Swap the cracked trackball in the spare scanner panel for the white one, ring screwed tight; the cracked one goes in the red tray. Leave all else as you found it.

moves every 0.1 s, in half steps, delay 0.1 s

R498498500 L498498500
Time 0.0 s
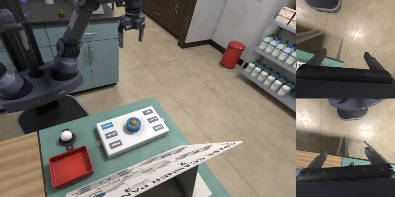C544 R388590385500600500572500570110e318563399 L491600445500600500572500570110e434569490

B503502500
B511505499
B522510498
R502502500 B533516497
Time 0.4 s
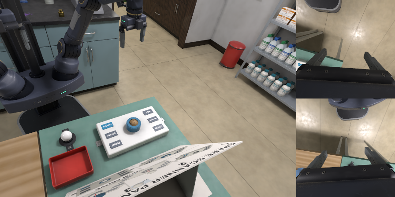C544 R391590384500600500572500570110e320563398 L494599443500600500572500570110e436569489

B541521496
B548524495
L500500502 B554526495
B557528495
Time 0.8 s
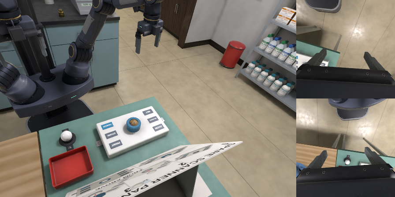C544 R410591376500600500573500569110e337563392 L514599434500600500573500569110e454569481

B558528494
B556527494
B552525495
B547523496
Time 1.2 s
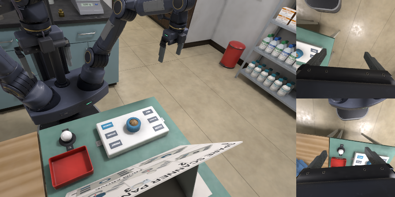C544 R434591365500600500574500568110e361563383 L539600422500600500574500568110e480569470

B538518497
B529514497
B518509498
hold
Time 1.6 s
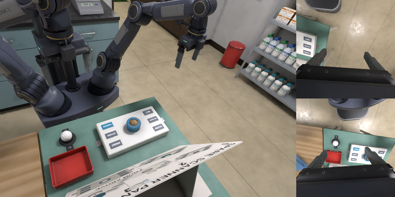C544 R450591359500600500574500567110e378563376 L555600414500600500574500567110e498569462

hold
hold
hold
hold
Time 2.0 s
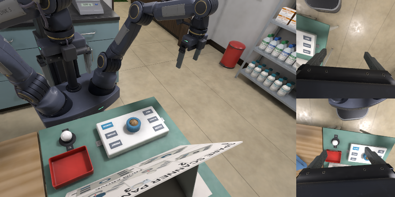C544 R450590359500600500574500567110e380563376 L556599414500600500574500567110e500569461

hold
hold
R493508491 L488502490500522500470
R489520479 L476504477500548500500
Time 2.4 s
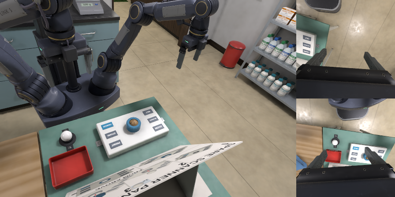C544 R450591358500600500574500567110e380563376 L556600414500600500576500565110e500569461

R483532464 L462508461500574500500
R477540453 L452510448500594500500
R472546448 L442514436500604500500
R474544449 L435516431498602500500
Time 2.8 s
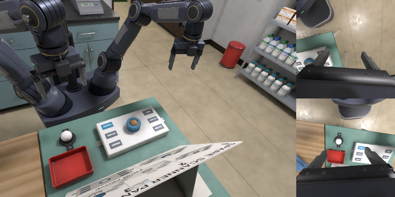C544 R446599350500600500574500567110e377563375 L547602404500600501599500511086e499569460

R477538457 L431520427498606500500
R483530468 L433520429500604500500
R489520477 L435520431500602500500
R492512485 L435522429498602500500
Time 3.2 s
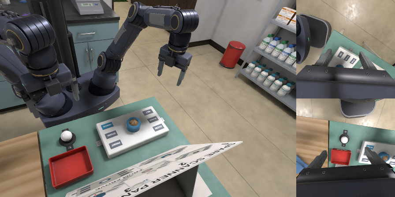C544 R442607341500600500574500567110e374563376 L533606388500600501577500436080e499569456

L435524429498606500500
R498500500 L435524429500606500500
L435526431500604500500
L438528432498604500500
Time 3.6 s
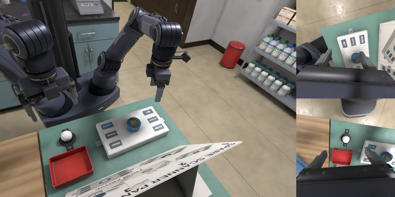C544 R441608339500600500574500567110e373563375 L518612372500600501507501400080e500572447

L443528440498602500500
L449528445500604500500
L459524457500604500500
L467520466498602502500
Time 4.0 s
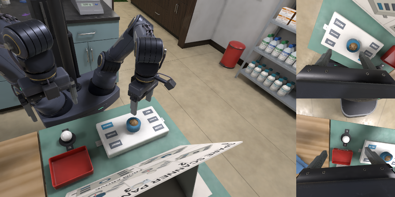C544 R441608339500600500574500567110e373563376 L507618359500600501434501425080e500576436

L479514479498582502500
L488510488498558500500
L493504495500532500500
hold
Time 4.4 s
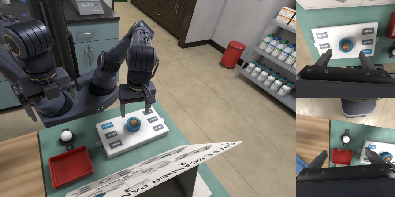C544 R441608339500600500574500567110e373563376 L502622354500600500404500471080e502580430

hold
hold
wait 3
L499498504
hold
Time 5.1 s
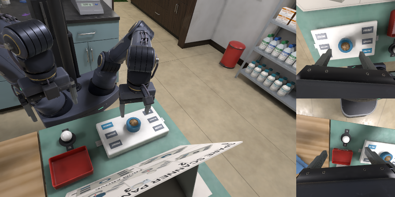C544 R441608339500600500574500567110e373563376 L502622354500600501404500472080e502580430

hold
hold
L500512502498500500489
L500526502
L500538502500498500500
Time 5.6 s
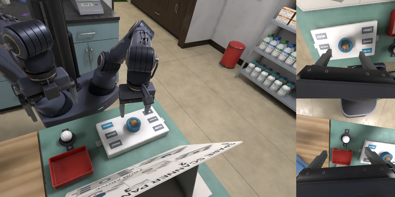C544 R441608339500600500574500567110e373563376 L502623354500600500404500472080e502580431

L498548502
L500550502500498500500
L500542502500496500500
L500536502
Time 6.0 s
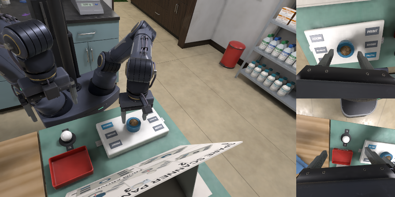C544 R441608339500600500574500567110e373563376 L502632354500600500404500471069e504581432

L498526502
L498518502
L498512500
L500506500
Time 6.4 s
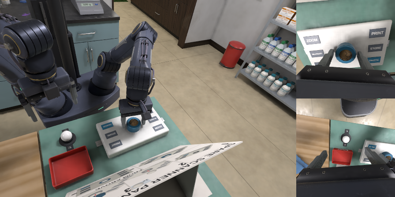C544 R441608339500600500574500567110e373563376 L502639354499600501405500470069e506581432

hold
hold
L498498502500500500477
hold
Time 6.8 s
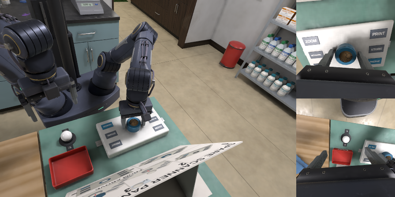C544 R441608339500600500574500567110e373563376 L502640354499600501405500470069e506582432

hold
hold
hold
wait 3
L500498502500476498500
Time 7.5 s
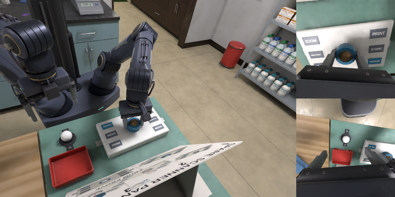C544 R441608339500600500574500567110e373563376 L502640354499600501405500470056e506582432

L500498502500450498500
L500498502500420498500
L500498502500400498500
L500498502500390498500
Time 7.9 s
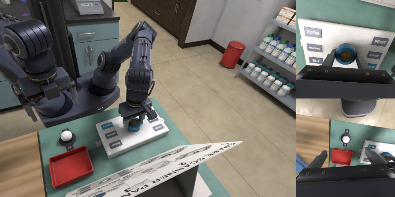C544 R441608339500600500574500567110e373563376 L502640354499600500420500440056e504580432

L500498502500390498500
L500498502500390498500
L500498502502390500500
L500498502502392500500
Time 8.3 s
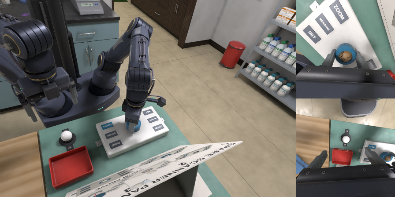C544 R441608339500600500574500567110e373563375 L502640354499600500493500400056e499577432

L501498504502390500500
L501498504502388500500
L501498504502392500500
L501498504502390500500
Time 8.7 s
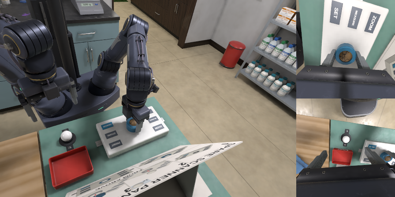C544 R441608339500600500574500567110e373563375 L502640354500600499568500427056e495575432

L501498504502388500500
L501498504502392502500
L499498504502392502500
L499498504502390502500
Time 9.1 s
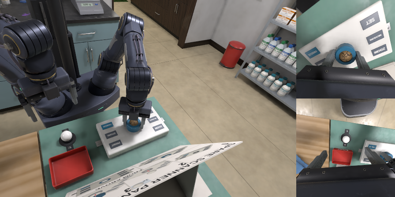C544 R441608339500600500574500567110e373563375 L502640354500600499600500502056e490573431

L499498504502390502500
L499498504500390502500
L499498504500390502500
L499498504500388502500
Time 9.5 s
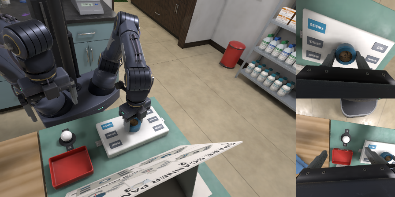C544 R441608339500600500574500567110e373563375 L503640354501600500566500575056e485572430

L499498504500392502500
L498498502500390502500
L498498502500390502500
L498498502498388500500
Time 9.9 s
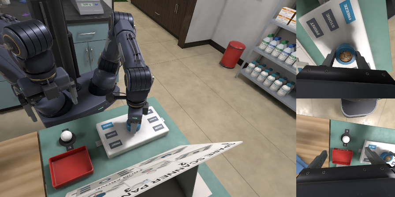C544 R441608339500600500574500567110e373563376 L503640354500600501489500599056e480571428

L498498502498390500500
L498498502500390500500
L498498502500390500500
L498498502498390500500
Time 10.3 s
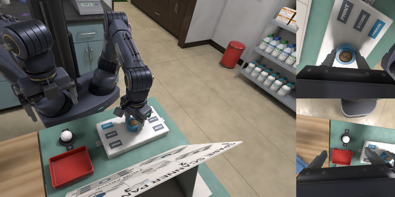C544 R441608339500600500574500567110e373563375 L503640354500600501418500557056e475571427

L498498502500394500500
L498498502500420500500
L500498502500444500500
L500500502500454500500e480504489
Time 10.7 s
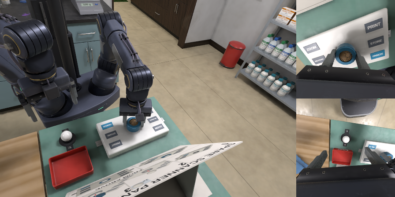C544 R441608339500600500574500567110e373563375 L502639354500600500401500487056e470571425

L500498502500464500500e465508483
hold
L500498502500496500500
R501498504
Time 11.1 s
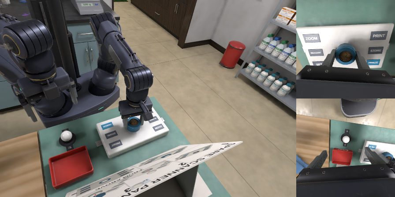C544 R441608339500600500574500567110e373563375 L502639354499600500407500463056e465572422

hold
L500498502500500500511
hold
hold
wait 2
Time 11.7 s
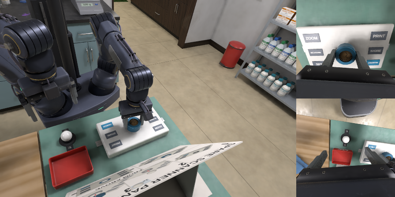C544 R441608339500600500574500567110e373563376 L502639354500600500407500462061e465572422

hold
L498500502500520500500
L498500502500562500500
L500498502498592500500
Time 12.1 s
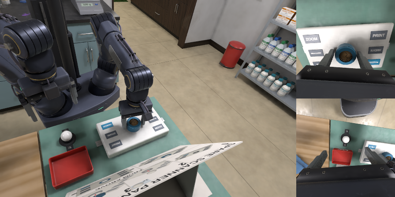C544 R441608339500600500574500567110e373563376 L502639354500600501405500468067e465572422

L500498502498602500500
L500498502500602500500
L500498502500602500500
L500500502500602500500
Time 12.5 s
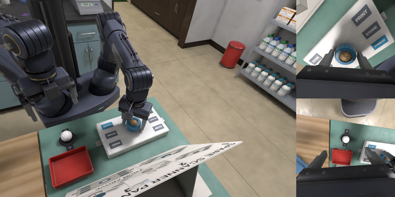C544 R441608339500600500574500567110e373563376 L502639354500600500409500540067e471571425

L500500502498604500500
L500498502498604500500
L498498502500602500500
L498498502500602500500
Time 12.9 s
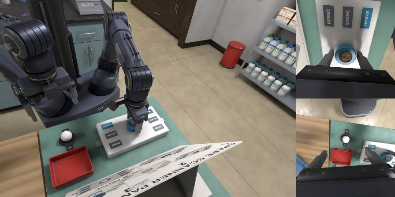C544 R441608339500600500574500567110e373563376 L502640354500600500464500593067e476571427

L500498502500602500500
L501498504500604500500
L500498502500602500500
L498500502500604500500
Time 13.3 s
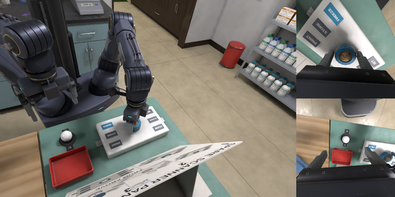C544 R441608339500600500574500567110e373563376 L502639354500600500539500592067e481571429

L498500502500604500500
L500498502500604500500
L500498502500604500500
L500498502500602500500
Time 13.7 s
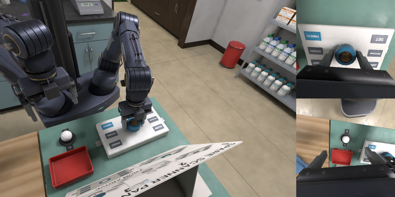C544 R441608339500600500574500567110e373563376 L502639354500600500593500536067e486572430

L500498502500602500500
L498498502500602500500
L498500502500604500500
L500500502500604500500
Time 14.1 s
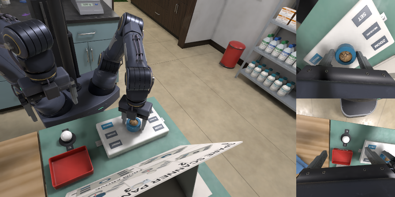C544 R441608339500600500574500567110e373563376 L502639354500600500592500460067e491573431

L500500502500602500500
L498498500500602502500
L498498502500604502500
L500498502498604500500
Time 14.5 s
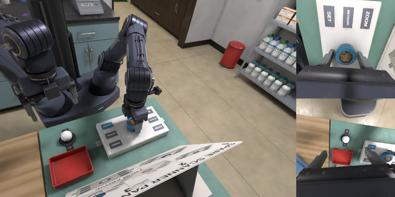C544 R441608339500600500574500567110e373563376 L502639354500600501536501407067e495575432

L500500502498604500500
L498500502500604500500
L500500502500604500500
L500498502500602500500
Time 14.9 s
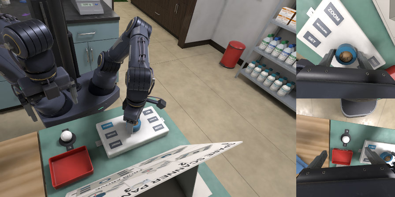C544 R441608339500600500574500567110e373563376 L502640354500600500460500408067e500577432

L498498502498604500500
L498498500498584500500
L500498500500542500500
hold
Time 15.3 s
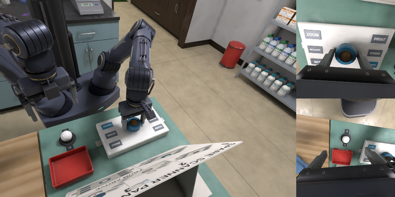C544 R441608339500600500574500567110e373563376 L502639354500600500409500459067e503580432

hold
L498500502500498500479
hold
hold
hold
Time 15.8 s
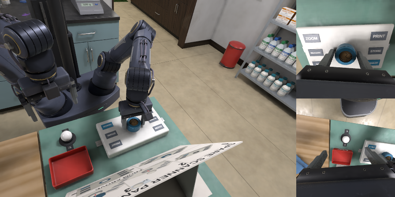C544 R441608339500600500574500567110e373563376 L502640354500600500407500463067e504580432

hold
hold
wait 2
L500498502500478500500
L500498502500450500500
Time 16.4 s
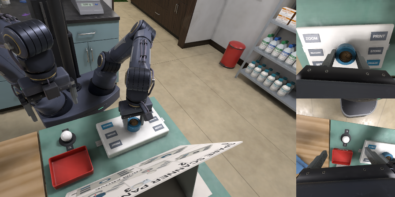C544 R441608339500600500574500567110e373563376 L502640354500600500407500463056e504580432

L500498502500422500500
L500498502500402500500
L500498502500392498500
L500498502500392500500
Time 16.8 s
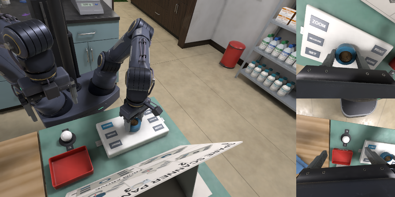C544 R441608339500600500574500567110e373563376 L502640354500600500441500419056e501578432

L500498502500390500500
L500498502500390500500
L500498502500390500500
L500498502502392500500e473490494
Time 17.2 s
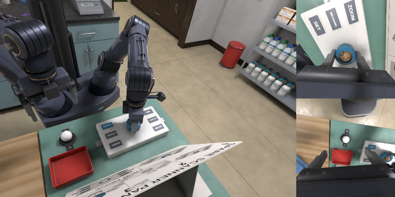C544 R441608339500600500574500567110e373563376 L502639354500600500520500402056e496576432

L501498504502392500500
L501498504502390500500
L501498504502390500500
L499498504502388500500
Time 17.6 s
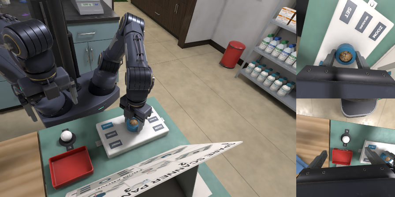C544 R441608339500600500574500567110e373563376 L502639354500600500586500448056e491573431

L499498504502390500500
L499498504502392502500
L499498504500390502500
L499498504500392502500
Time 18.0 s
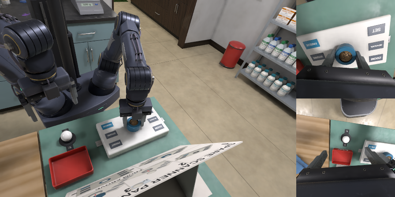C544 R441608339500600500574500567110e373563376 L502639354500600500595500530056e486572430

L499498504500392502500
L498498502500390502500
L498498502500392502500
L498498502500390502500
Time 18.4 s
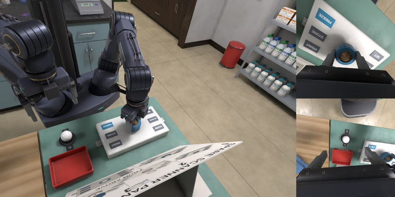C544 R441608339500600500574500567110e373563376 L502639354500600500542500591056e481571429

L498498502500390502500
L498498502500390500500
L498498502500392500500
L498498502500390500500
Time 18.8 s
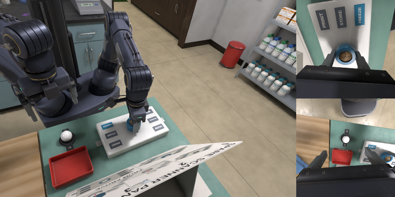C544 R441608339500600500574500567110e373563376 L502639354500600500461500592056e476571427

L498498502500390500500
L498496502500392500500
L498496502500388500500
L498496502500394500500
